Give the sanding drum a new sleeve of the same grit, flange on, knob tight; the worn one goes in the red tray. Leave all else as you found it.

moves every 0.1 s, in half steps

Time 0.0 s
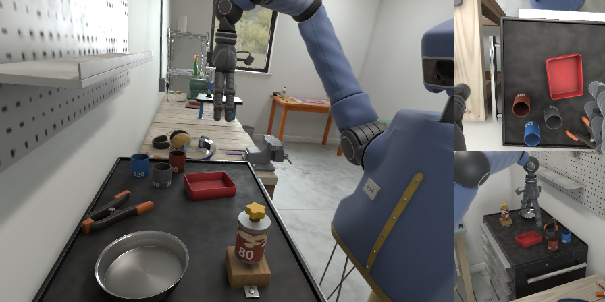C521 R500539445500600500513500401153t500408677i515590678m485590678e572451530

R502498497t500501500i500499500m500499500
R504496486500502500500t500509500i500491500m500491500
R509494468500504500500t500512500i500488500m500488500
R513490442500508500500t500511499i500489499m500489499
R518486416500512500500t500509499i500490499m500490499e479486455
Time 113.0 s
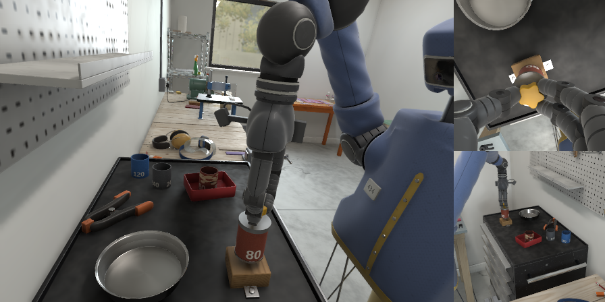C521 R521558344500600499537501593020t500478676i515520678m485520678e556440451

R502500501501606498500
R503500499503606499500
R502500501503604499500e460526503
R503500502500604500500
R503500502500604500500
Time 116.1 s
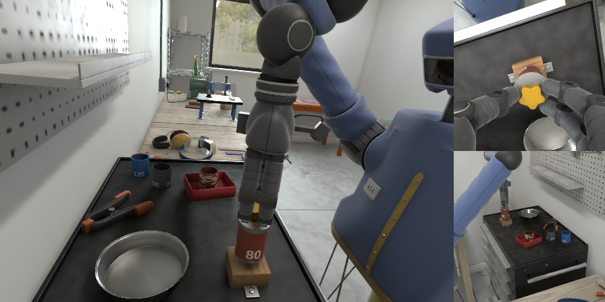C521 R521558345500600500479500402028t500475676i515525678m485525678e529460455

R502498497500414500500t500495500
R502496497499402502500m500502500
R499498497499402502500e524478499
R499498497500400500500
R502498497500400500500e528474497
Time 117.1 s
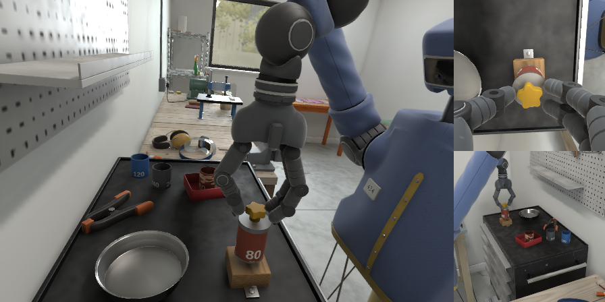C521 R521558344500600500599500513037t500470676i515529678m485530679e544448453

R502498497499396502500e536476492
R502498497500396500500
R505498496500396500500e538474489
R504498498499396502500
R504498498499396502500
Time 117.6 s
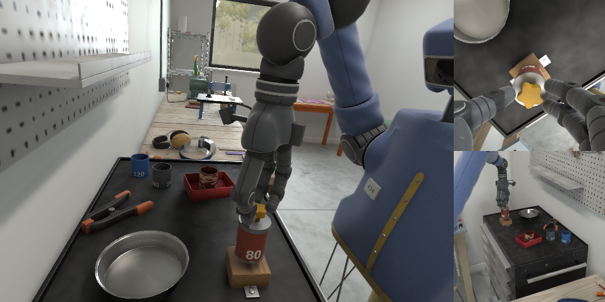C521 R521558344500600500553500585037t500470676i515529678m485530679e555441450

R504498498500398500500e541480488
R504496498498396499500
R504496498498394499500
R504498498499396502500e544478483
R504498498499396502500
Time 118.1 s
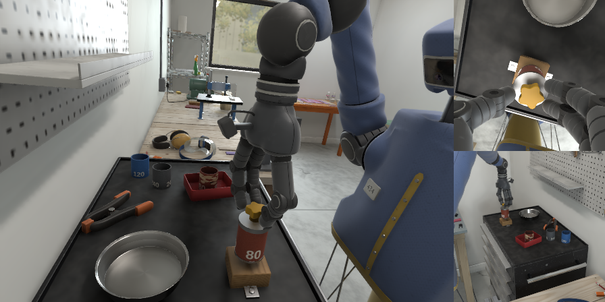C521 R521558343500600500452500588037t500470676i515529678m485530679e567435446

R506496499499394502500
R504498500500392500500e546482480
R502498501500392500500
R503498499500390500500
R503498499499418502500
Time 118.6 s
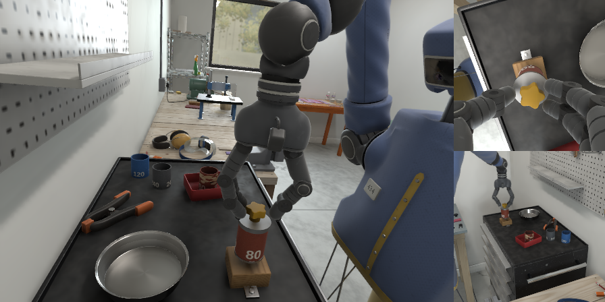C521 R521558344500600500400500508037t500470676i515529678m485530679e580430440

R503498499498462499500
R501498498498490499500
R501498498500500500500
R503498499i500499500m500498499
R504498498t500509500i500490500m500490499
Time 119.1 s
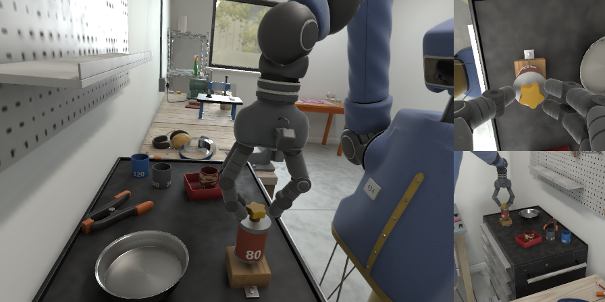C521 R521558344500600500400500499036t500470676i515528678m485529678e581430440

R502498497500504500500t500512500i500488500m500487500
R502498497500508500500t500505500i500497500m500497500e481506507
R503500499500508500500t500506498i500495498m500495498e474508512
R503500499500514500500t500516492i500487494m500487494e466512516
R501498498502524501500t500525487i500479491m500479491e455516519
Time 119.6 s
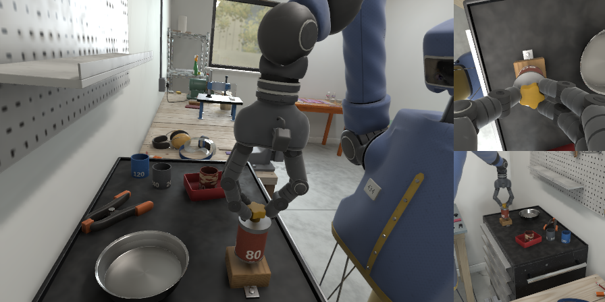C521 R521558344500600500400500509020t500478676i515521677m485521677e577431442

R502498497502548501500t500525488
R502496497500580500500t500526488i500479492m500480492
R502496497500600500500m500480493
R501498498500604500500
R501496498500604500500
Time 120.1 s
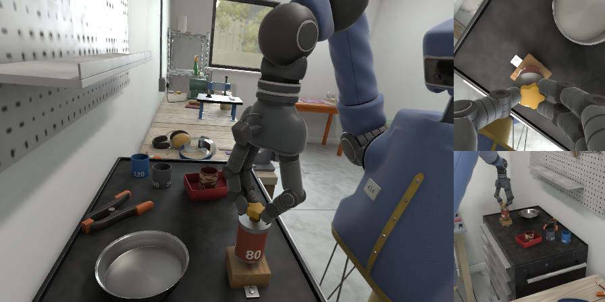C521 R521558343500600499436500577019t500479675i515520677m485520677e564436448

R501496498501604498500
R501498498501606498500
R501498498500604500500e458524506
R501498498500606500500
R503498499501604498500
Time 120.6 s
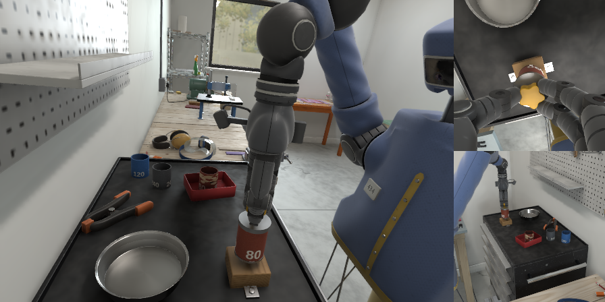C521 R521558343500600499528501596019t500479675i515520677m485520677e552443452

R503498499501604498500e460526503
R503498499502606501500
R503498499502604501500
R503498499500600500500
R503498499500600500500e468526506
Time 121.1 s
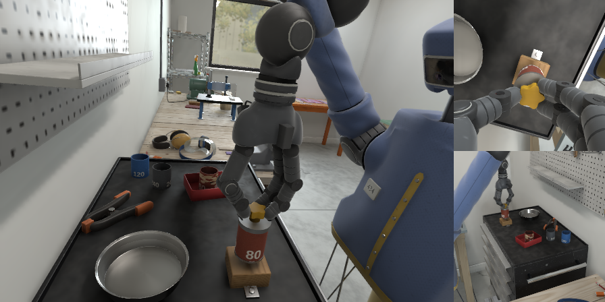C521 R520558344500600500595500532019t500479675i515520677m485520677e541450454

R504498500500596500500e486514500
R506498499501590498500
R506498499501590498500e476520501
R504498498500594500500
R506498499500598500500
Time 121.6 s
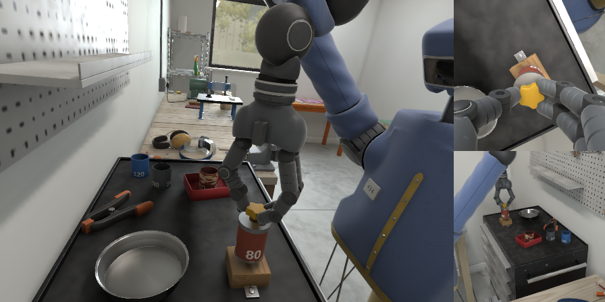C521 R520558344500600500585500448019t500479675i515520677m485520677e535455455

R506498499500600500500e470526502
R504498498500600500500
R505498496500600500500
R505498496501598498500e475526498
R505498496501586498500e498502496
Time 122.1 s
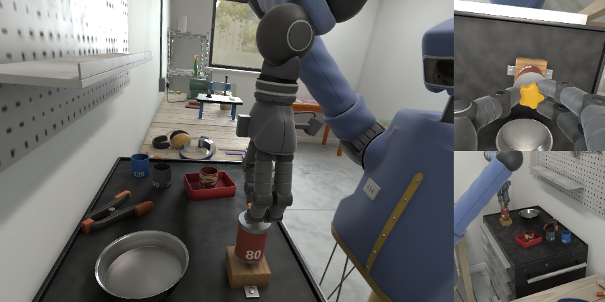C521 R521558345500600500511500401019t500479675i515520677m485520677e528462455

R504498498500568500500e522478500
R504498498500556500500e535466501
R504496498500552500500e529474499
R504496498500552500500
R502498497500552500500e490510501
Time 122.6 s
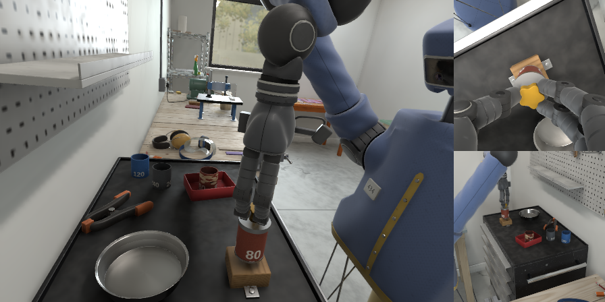C521 R521558345500600500460500408019t500479675i515520677m485520677e534456455

R502498497500554500500
R502496497500554500500
R502496497500554500500e494504501
R502498497500554500500
R502498497500542500500e496504500
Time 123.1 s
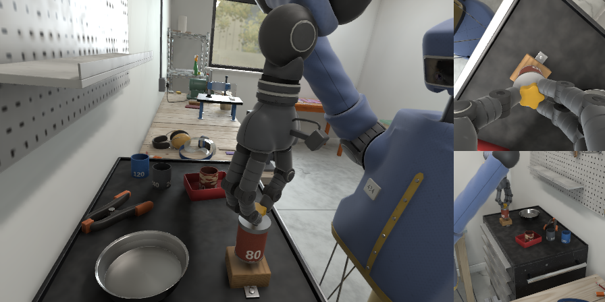C521 R521558344500600500422500437019t500479675i515519677m485520677e532458455

R501496498500528500500
R501496498500520500500
R502498497500494500500
R503498499500488500500
hold
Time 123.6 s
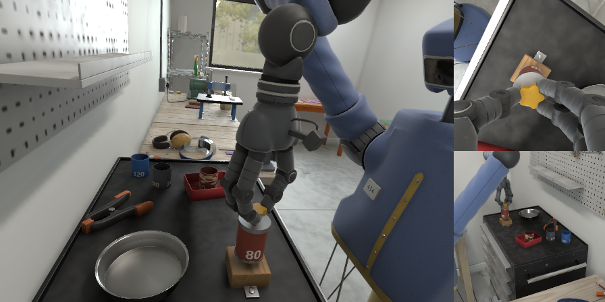C521 R521558345500600500420500440019t500479675i515520677m485520677e531458455

hold
hold
R502498497500504500500t500517493i500487495m500486495
Rt500504499i500497499m500497499
Rt500499500i500501500m500501500
R504498498500498500500t500498500i500502500m500502500
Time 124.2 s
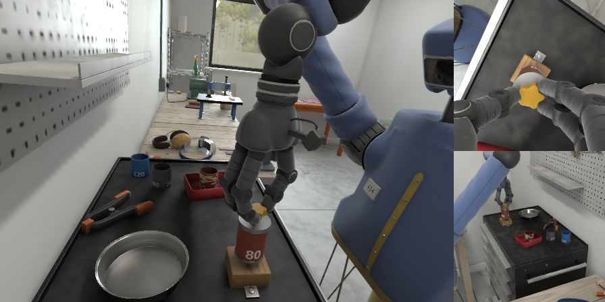C521 R521558344500600500419500442023t500477676i515521678m485522678e531459455

Rt500497500i500503500m500503500
R503496499t500495500i500506500m500506500
R501494498t500485500i500517500m500516500
R501488498t500479500i500523500m500522500
R504476498i500518500
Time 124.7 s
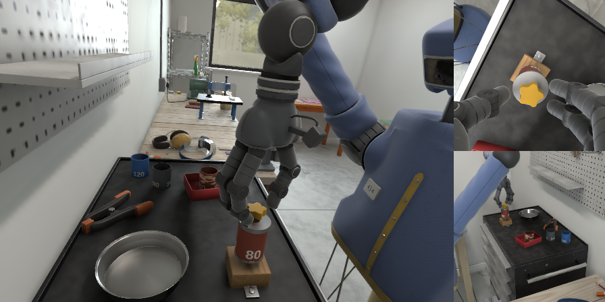C521 R521557344500600500419500441058t500459676i515540678m485540678e532458455

R504460498t500490500m500510500e523478498
R504436498
R501420498e546460494
R501420498e566448493
R503432499e568452491
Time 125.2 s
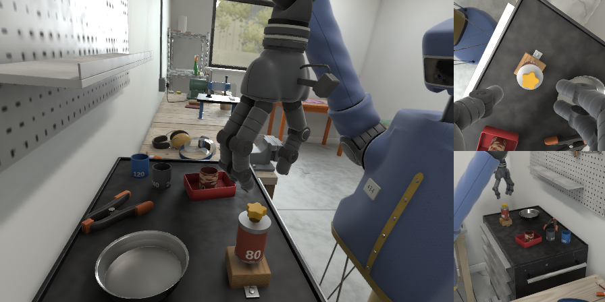C521 R521541344500600500419500441070t500453676i515545678m485545678e543448455

R504448498502500501500e546468491
R501466498
R499486497
hold
R504498498
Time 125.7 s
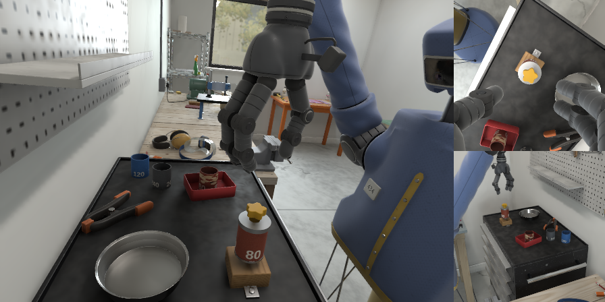C521 R521534344500600500419500441070t500453676i515545678m485545678e550444454

hold
hold
hold
hold
hold
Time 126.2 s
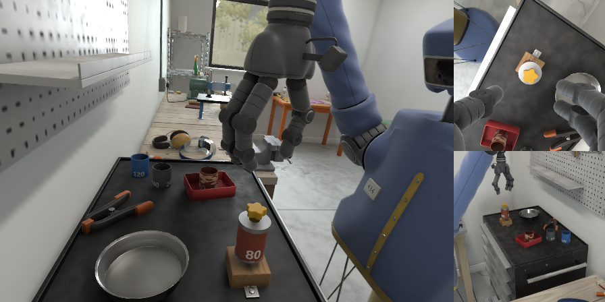C521 R521533344500600500419500441070t500453676i515545678m485545678e550444454

hold
hold
hold
hold
hold
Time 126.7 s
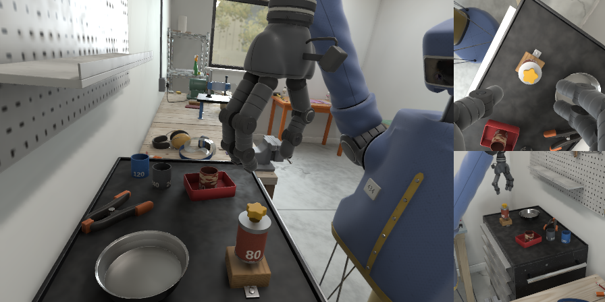C521 R521533344500600500419500441070t500453676i515545678m485545678e550444454

done
